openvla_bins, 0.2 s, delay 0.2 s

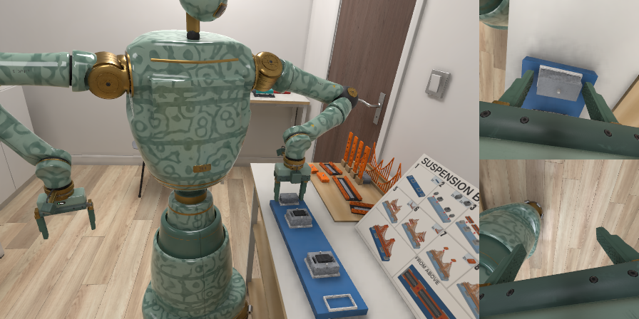R -492 202 863, -5 90 44, -91 13 -38, 110. L 168 128 1016, -5 90 43, 99 -2 15, 76. Base. Camera 1376, 5 -90 -44

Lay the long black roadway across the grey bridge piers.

128 128 128 128 128 128 255 143 116 124 130 99 114 177 128 128 128
